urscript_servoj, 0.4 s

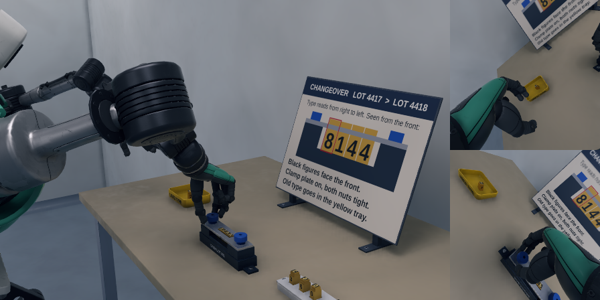R joints 127 43 -126 120 64 -46 68, 493 -84 68, 1 0 -100, 93 36 0, 30, tips 15 24 124, 23 69 125, 6 69 126, -10 40 66, -22 39 59. L joints 81 67 -57 136 63 -90 63, 436 184 165, 0 -1 -100, -100 -1 0, 51, tips 15 -14 124, 23 -80 126, 6 -79 125, -10 -40 66, -21 -39 59. Torso joints 232. Base. Camera 11 -1054 511, 46 85 -27, 87 -48 -4
servoj([2.2227, 0.7575, -2.2054, 2.0974, 1.1150, -0.8067, 1.1854]) # right
rq_move(176) # right
set_thumb([0.015, 0.024, 0.124]) # right
set_index([0.023, 0.069, 0.125]) # right
set_middle([0.006, 0.069, 0.126]) # right
set_ring([-0.010, 0.040, 0.066]) # right
set_little([-0.022, 0.039, 0.059]) # right
servoj([1.4055, 1.1667, -0.9994, 2.3654, 1.1075, -1.5785, 1.1039]) # left
rq_move(121) # left
set_thumb([0.015, -0.014, 0.124]) # left
set_index([0.023, -0.080, 0.126]) # left
set_middle([0.006, -0.079, 0.125]) # left
set_ring([-0.010, -0.040, 0.066]) # left
set_little([-0.021, -0.039, 0.059]) # left
set_torso([0.232])
set_base([0.000, 0.000, 0.0000])

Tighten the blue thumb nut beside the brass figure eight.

servoj([2.1488, 0.8475, -2.1606, 1.9502, 1.7094, -0.5819, 0.0662]) # right
set_middle([0.006, 0.069, 0.125]) # right
set_ring([-0.010, 0.041, 0.066]) # right
set_little([-0.021, 0.039, 0.059]) # right
servoj([1.4064, 1.1645, -1.0001, 2.3646, 1.1065, -1.5805, 1.1041]) # left
rq_move(120) # left
set_base([0.000, 0.000, -0.0001])
